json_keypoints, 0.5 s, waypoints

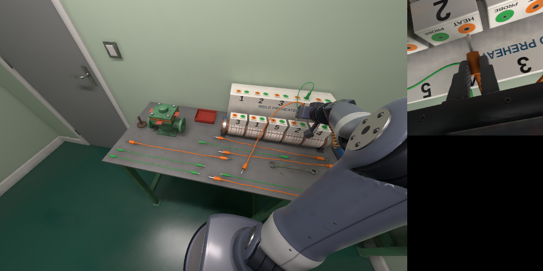R 596 -171 1048, 77 1 -64, 0 100 1, 15. Base. Head 12 48. Camera 18 169 1453, 65 14 -74, 21 -98 0
{"arm": {"points": [503.9, -172.0, 1124.9, 596.2, -188.7, 1048.0, 596.2, -153.3, 1048.4]}, "base": [0.0, 0.0, 0.000], "head": [0.209, 0.838]}

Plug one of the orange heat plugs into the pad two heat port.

{"arm": {"points": [503.9, -171.3, 1110.2, 596.7, -181.0, 1034.0, 596.6, -160.9, 1034.0]}, "base": [0.1, 0.0, 0.000]}
